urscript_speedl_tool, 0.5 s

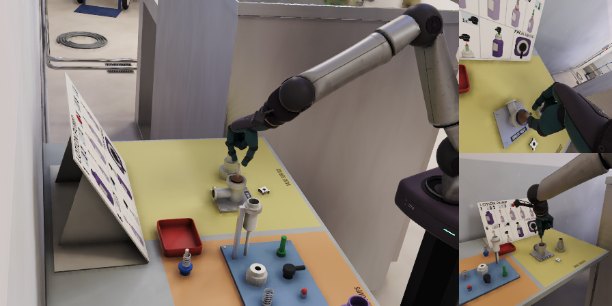R 105 696 1246, 0 100 1, -80 0 61, 6, tips 15 32 124, 16 61 124, 7 43 73, -10 40 65, -21 39 59. Base. Camera 821, 6 48 88, 99 -11 0

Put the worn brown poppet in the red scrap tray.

speedl(in_tool([-0.001, 0.000, 0.014, 0.00, 0.00, 0.00]), a=5)
rq_move(245)
set_thumb([-0.001, 0.013, -0.002])
set_index([0.001, -0.012, -0.001])
set_middle([0.000, 0.000, 0.000])
set_ring([0.000, 0.000, 0.002])
set_little([-0.001, 0.000, 0.002])
set_base([0.000, 0.000, 0.000])
